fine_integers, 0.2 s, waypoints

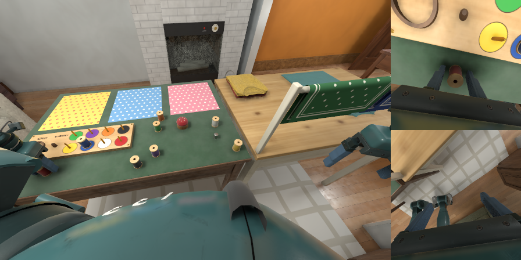R 369 -326 917, 0 0 -100, 0 -100 0, 110. L 182 569 799, -1 -1 -100, 42 -91 1, 49. Base. Head 15 48. Camera 105 20 1240, 65 17 -74, 26 -97 0
36893,-32626,91738,-31407,-11,-4,11000,18238,56873,79948,30604,6726,-144,4899,0,0,0,2611,8385

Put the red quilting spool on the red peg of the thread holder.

36897,-32635,91670,-31411,-12,3,11000,18237,56858,79636,30619,6739,-134,4899,-2,3,0,2615,8384
